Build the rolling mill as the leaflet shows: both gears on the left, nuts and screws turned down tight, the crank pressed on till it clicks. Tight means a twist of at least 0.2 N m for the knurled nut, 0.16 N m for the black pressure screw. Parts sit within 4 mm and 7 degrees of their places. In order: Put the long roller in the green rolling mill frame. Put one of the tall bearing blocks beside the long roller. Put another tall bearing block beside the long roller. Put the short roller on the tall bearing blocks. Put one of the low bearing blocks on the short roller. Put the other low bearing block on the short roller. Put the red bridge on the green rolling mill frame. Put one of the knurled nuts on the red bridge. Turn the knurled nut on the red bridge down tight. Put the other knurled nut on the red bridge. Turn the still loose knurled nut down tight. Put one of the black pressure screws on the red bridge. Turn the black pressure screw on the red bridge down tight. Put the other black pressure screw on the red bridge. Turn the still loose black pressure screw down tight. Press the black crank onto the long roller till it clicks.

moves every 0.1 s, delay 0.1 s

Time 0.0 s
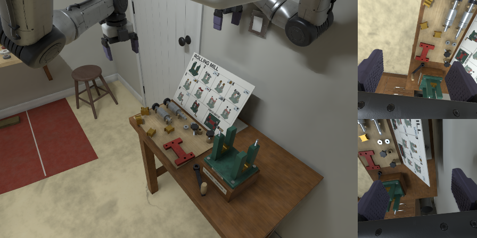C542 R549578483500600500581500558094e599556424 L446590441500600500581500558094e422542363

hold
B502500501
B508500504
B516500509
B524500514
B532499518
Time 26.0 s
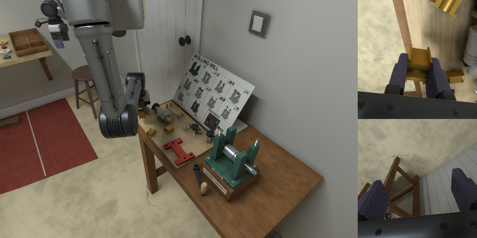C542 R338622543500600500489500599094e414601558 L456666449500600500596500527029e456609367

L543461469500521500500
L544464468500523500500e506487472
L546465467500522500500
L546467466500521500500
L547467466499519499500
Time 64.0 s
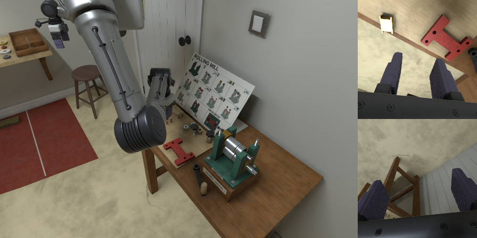C542 R338622543500600500489500599094e414601558 L477655428500600500585500448044e472597349

L467547519500496500500
L478543513
L488535507500498500500
L496523502
L499513501
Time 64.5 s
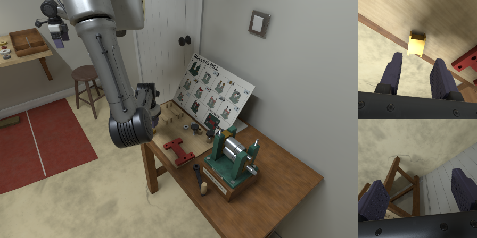C542 R338622543500600500489500599094e414601558 L465676435500600500588500453044e465604358

L500506499
L500502500
hold
hold
L500505500
L501512500
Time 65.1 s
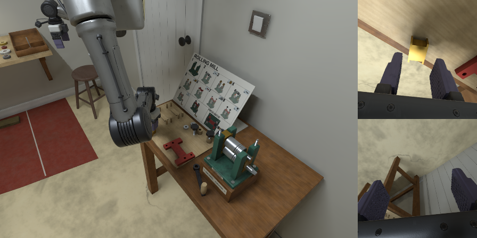C542 R338622543500600500489500599094e414601558 L465678435500600500588500453044e465604359

L500517500501499501500
L500519501
L500515500500500500500
L500510500
hold
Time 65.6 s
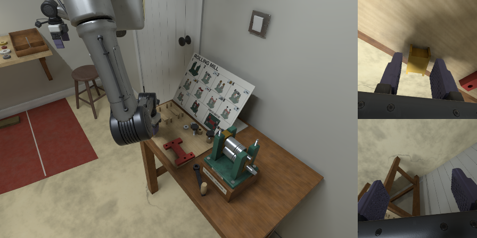C542 R338622543500600500489500599094e414601558 L465687436500600500588500453044e465605362

hold
hold
L500500500500500500460
L500500500500500500460
L500500500500500500460
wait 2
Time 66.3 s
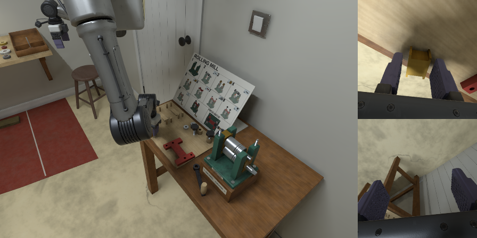C542 R338622543500600500489500599094e414601558 L465687436500600500588500453034e465605362

L500500500500500500466
hold
hold
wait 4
L501491500
L501480499
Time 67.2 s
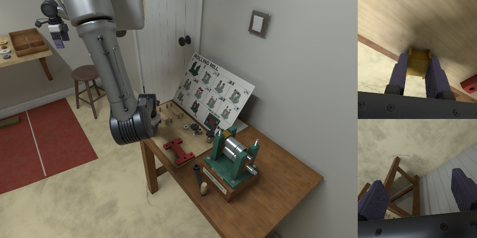C542 R338622543500600500489500599094e414601558 L465686436500600500588500453029e465605361

L505462496500501500500
L510449492500502500500e507488478
L519442486500502500500e511483474
L526443480500502500500
L533447475500504500500
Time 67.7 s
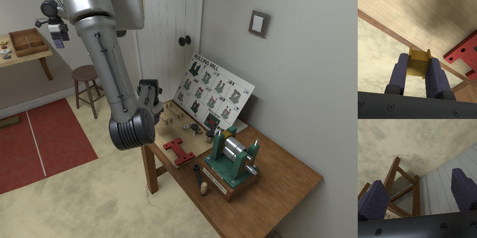C542 R338622543500600500489500599094e414601558 L472661430500600501587500451029e470598350

L538452471499506500500
L542457468499507500500
L545461467500508500500
L547465465500508500500
L548468464500508500500
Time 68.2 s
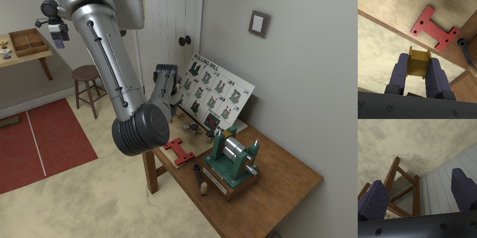C542 R338622543500600500489500599094e414601558 L493639414500600500580500441029e479581334

L550471463500507500500
L551474462500507500500e505467477
L551476461500507500500
L551477461500507500500
L552479461500507499500
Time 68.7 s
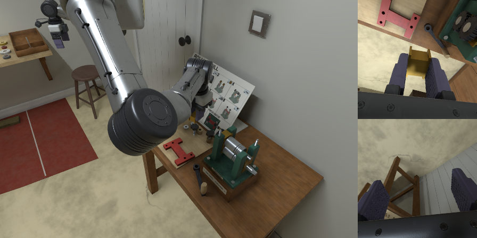C542 R338622543500600500489500599094e414601558 L519626394499600501572501431029e482564322

L553481461499508499500
L553485460499509500500
L553490460500510500500
L552499460500508499500e508498503
L547509463500505499500
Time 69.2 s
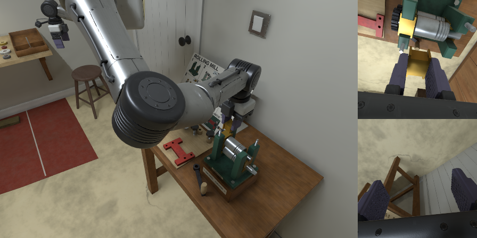C542 R338622543500600500489500599094e414601558 L546620373500600501561501421029e486556320

L534520474
L521525485499502499500
L509523494
L502516499
L499508500500500500500
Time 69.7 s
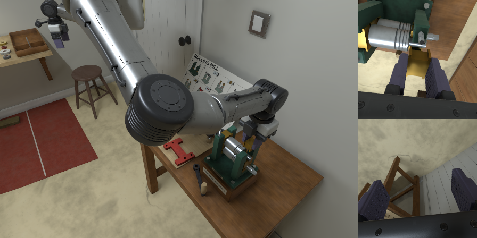C542 R338622543500600500489500599094e414601558 L557629365501600500558500419029e489561324

hold
hold
hold
L501504501
L501509501500500501500
L500513501
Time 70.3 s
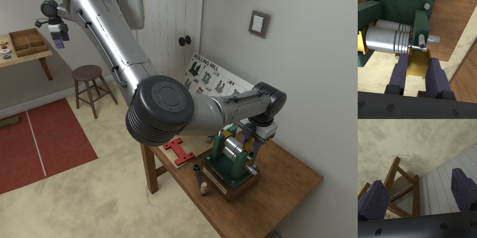C542 R338622543500600500489500599094e414601558 L557632365500600501558500419029e490562325

L500514500
L500515499
L501514500
L500512501
L500509500
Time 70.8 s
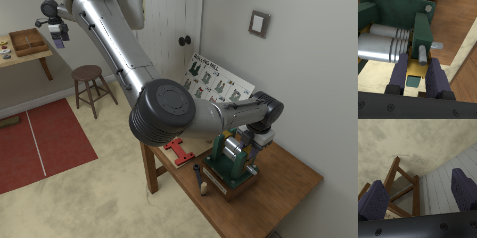C542 R338622543500600500489500599094e414601558 L557639365500600501558501419029e490565328

L500505500
hold
hold
L500501500499500500511
hold
hold
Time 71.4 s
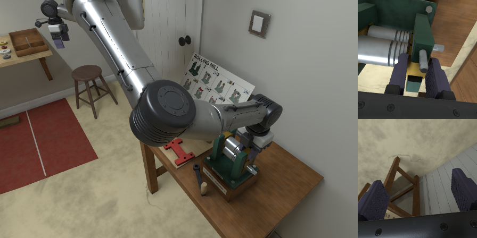C542 R338622543500600500489500599094e414601558 L557640365500600500558500419029e490565328

hold
hold
hold
L499496501
L499488501500499500500
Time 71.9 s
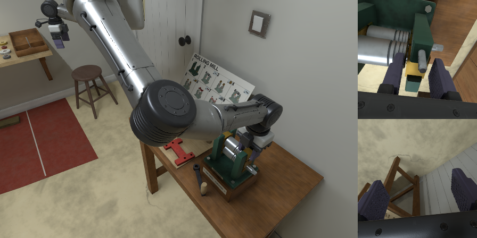C542 R338622543500600500489500599094e414601558 L557640365500600500558500419040e490565328

L496477503500497500515
L489467508500494500500e493487488
L483469512500493500500e491488488
L481479512500493500500
L480489514500489500500
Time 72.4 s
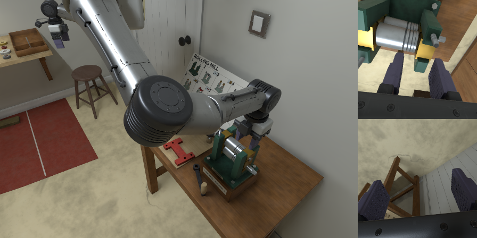C542 R338622543500600500489500599094e414601558 L552628369500600500565500424042e487559323

L476492517501482500500
L467495524501474500500
L456499531500467500500
L448504537500465501500
L446508538500466501500
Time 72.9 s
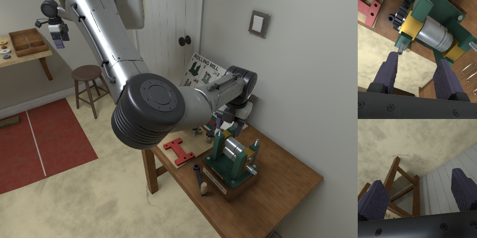C542 R338622543500600500489500599094e414601558 L535625381501600500590499457055e484558320

L448515536500468500500e496517507
L451524535500467500500e496524511
L455535532500468501500
L461544528501469501500
L468552522501474500500
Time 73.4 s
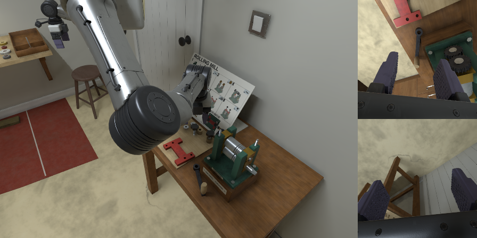C542 R338622543500600500489500599094e414601558 L510637399500600500599500515055e483570326

L475558518500480500500
L482561513500485500500
L489562509500487500500e494528523
L493556504500490500500
L495545502500492500500
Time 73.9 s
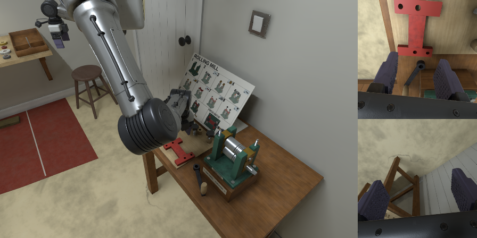C542 R338622543500600500489500599094e414601558 L499668407500600500589500546055e481584338

L499531501500495499500
L500519500500497499500
L500510500
L500504499500499500500
hold
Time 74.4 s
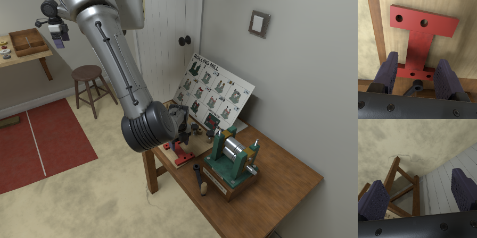C542 R338622543500600500489500599094e414601558 L498681407500600500586500552055e481588342

hold
hold
L501506500
L501513500
L500520501
L500522501
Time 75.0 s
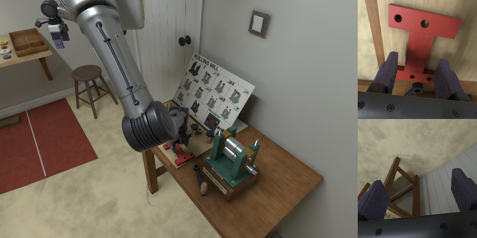C542 R338622543500600500489500599094e414601558 L499684407500600500585500552055e481590345

L500518500
L500511500
L500505499
hold
hold
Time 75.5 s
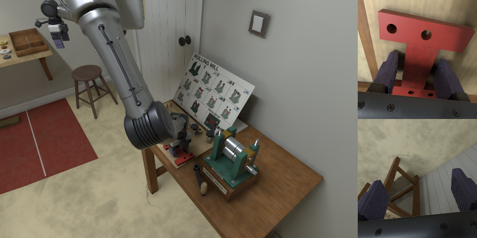C542 R338622543500600500489500599094e414601558 L499691407500600500585500552055e480592348

L500500500501501500460
L500500500500501500460
L500500500500500500460
L500500501500500500460
L500500500500500500460
L500500500500500500464
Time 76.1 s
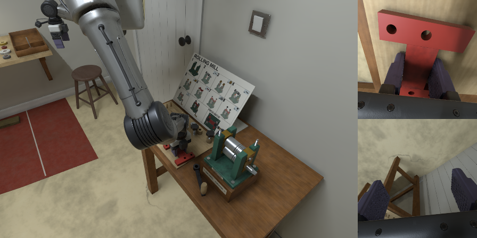C542 R338622543500600500489500599094e414601558 L499691407500600500586500552036e480592347

hold
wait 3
L500491500e498498495
L500479500e499493489
L502460499e503484480
L504442498500499500500e506477475
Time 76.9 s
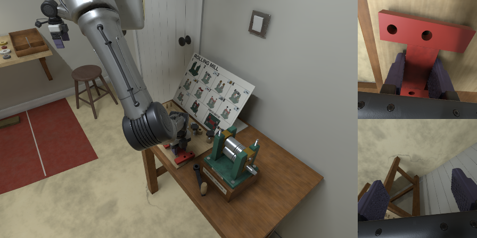C542 R338622544500600500489500599094e414601558 L498686407500600500586500552036e480589343

L506432497
L508431496
L511432494
L515432492500499500500
L521434488e508467479
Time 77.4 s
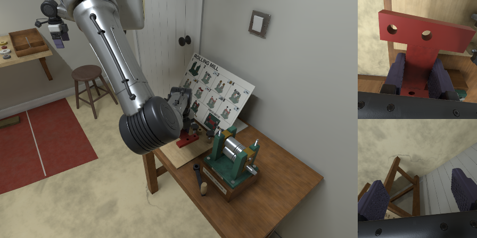C542 R338622543500600500489500599094e414601558 L502652405500600500585500553036e485573330

L527438484500498500500
L535446478
L544454473500498500500
L553468469
L557481466500498500500
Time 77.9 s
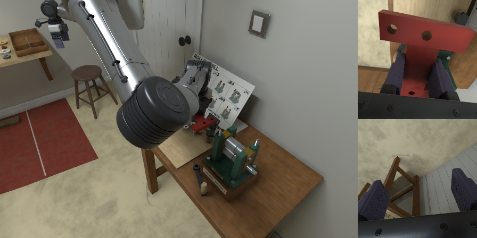C542 R338622543500600500489500599094e414601558 L519625394500600500583500556036e488556321

L558491465500498500500
L556496466500498499500
L547502472e507500505
L534507479
L518510489
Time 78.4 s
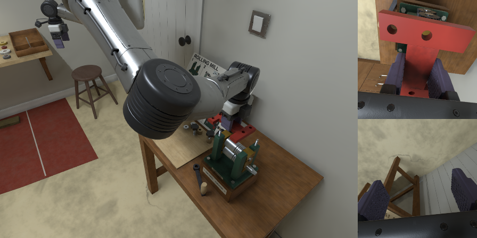C542 R338622543500600500489500599094e414601558 L546624378500600501582500558036e492553322

L508508495
L503504499
hold
hold
hold
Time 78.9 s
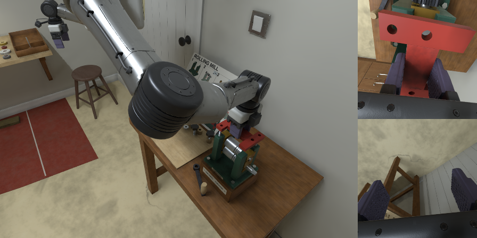C542 R338622543500600500489500599094e414601558 L549627376500600501582499558036e492554323

L500502499500499500500
L500506499
L500510500
L501510501
L501511500499500500500
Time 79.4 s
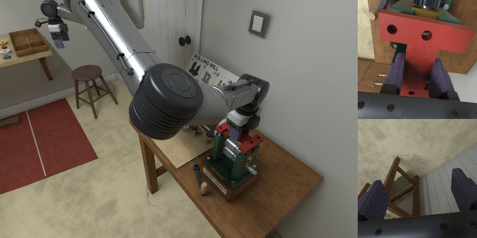C542 R338622543500600500489500599094e414601558 L549632376500600501581500559036e493556324

L500510499
L500509499
L501506500
L501502500
hold
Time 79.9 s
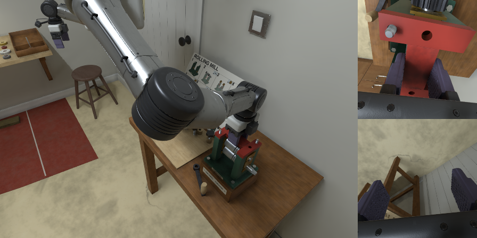C542 R338622543500600500489500599094e414601558 L549636376500600500581500559036e493558326

hold
hold
hold
L500500500500500501512
hold
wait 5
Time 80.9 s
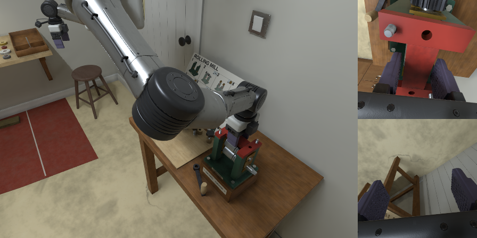C542 R338622543500600500489500599094e414601558 L549636376500600500581500558048e493558326

hold
L500496500
L500488500
L498478503500500500486
L495471508
L488475520
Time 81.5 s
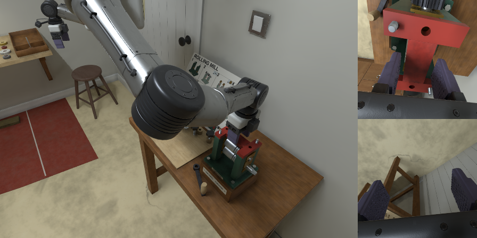C542 R338622543500600500489500599094e414601558 L549630377500600500581500559048e493554324

L479488535
L471504548500500500500e506517513
L469515552e508526520
L468523552
L469527551
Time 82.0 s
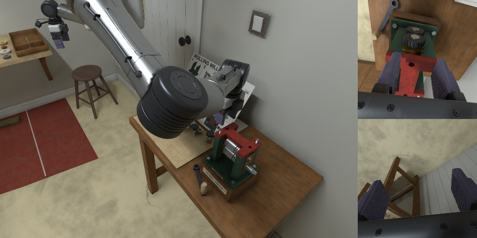C542 R338622543500600500489500599094e414601558 L536629397500600500581500558042e497563331

L470530549
L471532548
L471534547e500535536
L472536546e497536538
L472539544
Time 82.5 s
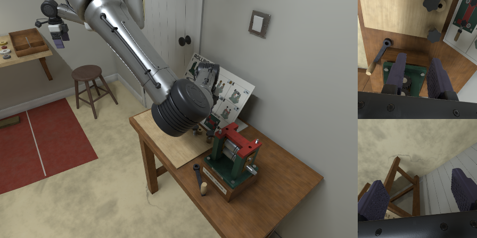C542 R338622543500600500489500599094e414601558 L521645423500600500581500558034e499580349

L475543542
L478547537
L481550532
L485547523e485523531
L491540513
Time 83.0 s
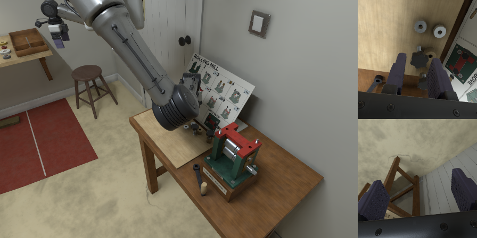C542 R338622543500600500489500599094e414601558 L510669442499600500581501558034e494594369

L496529506
L500518502
L500509500
hold
hold
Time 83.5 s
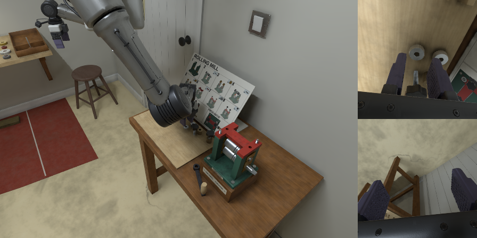C542 R338622543500600500489500599094e414601558 L508681445500600500581500558034e492597374

hold
L501506500
L500513500500500499500
L500519501
L500520500
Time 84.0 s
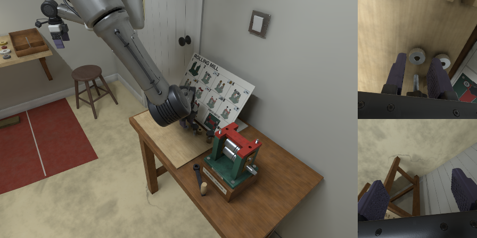C542 R338622543500600500489500599094e414601558 L508685445500600500581500558034e491598376

L501516500
L500510500
L500505500
hold
hold
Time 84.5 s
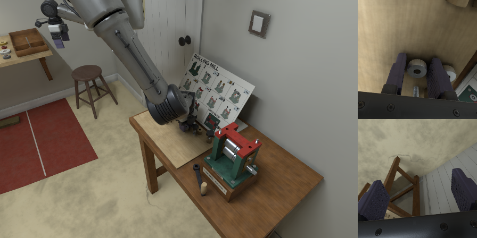C542 R338622543500600500489500599094e414601558 L508690445501600500581500558034e490600378

L500500500500500500466
hold
hold
hold
hold
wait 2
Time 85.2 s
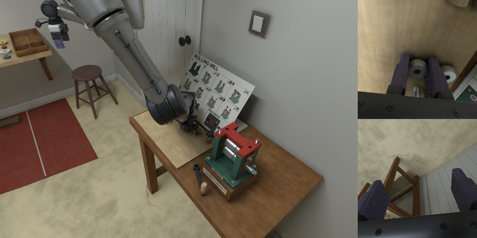C542 R338622543500600500489500599094e414601558 L508690445500600500581500558026e490600378

hold
L500492500
L500482500
L501468499500499500500e506493484
L503457497500498500500e509489479
L507448491500496500500e514482473
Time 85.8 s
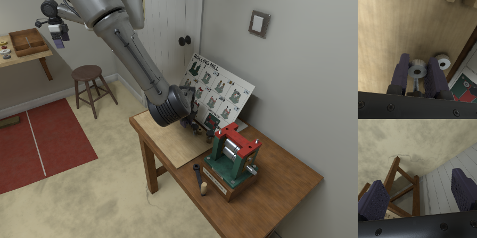C542 R338622543500600500489500599094e414601558 L508678444501600500580499559026e492597372

L513445484500493501500e518476469
L519446475500490501500e519471466
L524450468500487501500e518467464
L528455463500481500500e517463463
L530460460500475500500e515461464
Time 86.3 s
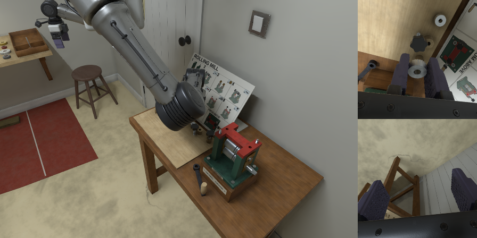C542 R338622543500600500489500599094e414601558 L518652431501600501566499575026e501581355

L532463458499473500500e512460465
L533466456499474500500e507460467
L534469455500476500500e502462468
L534471455500477500500e494472470
L535473454500477500500e489480473
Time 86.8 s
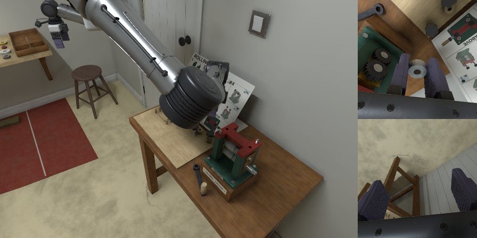C542 R338622543500600500489500599094e414601558 L535635408501600500527499596026e503562337

L535474454500476500500e487484477
L536475453500474500500e487486480
L535478453500472500500e490486484
L531483459500473500500e495486488
L526487466500476500500
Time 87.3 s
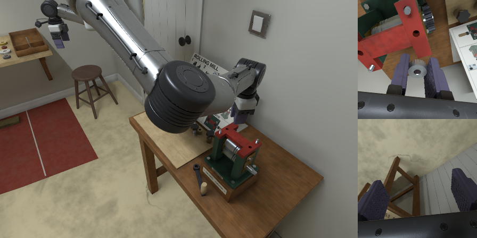C542 R338622543500600500489500599094e414601558 L553623385500600501481499598026e498555328

L522493471500483500500
L520497473500490499500
L518505476500494499500
L515511480500496500500
L509513488500497500500
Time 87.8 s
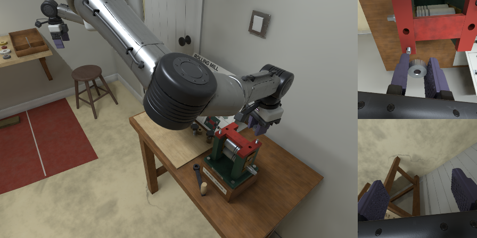C542 R338622543500600500489500599094e414601558 L563623371500600501462499593026e498552327

L504510495
L501506499
hold
hold
hold
L499503500
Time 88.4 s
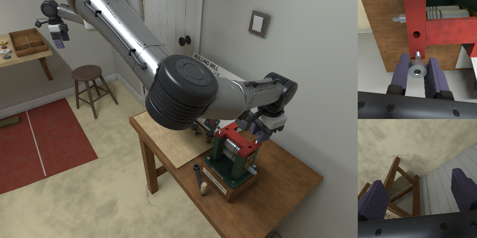C542 R338622543500600500489500599094e414601558 L564626370500600501461499592026e499553328

L499508500499499500500
L499511500
L499512501500500500500
L500510500
L500508500
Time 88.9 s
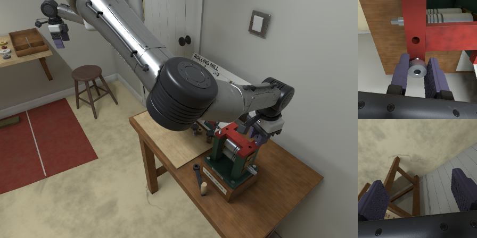C542 R338622543500600500489500599094e414601558 L563631370500600501461499592026e499555329

hold
hold
L500502500500523500500
L500502500500546500500e497507501
L500502500500557501500
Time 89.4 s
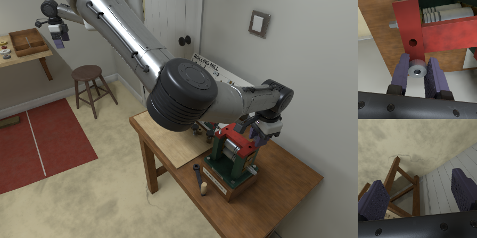C542 R338622543500600500489500599094e414601558 L563631370500600501491499600026e499556329

L500502500500558501500
L500502500500558500500
L500502500500558500500e496509502
L500502500500558501500
L500502500500559500500
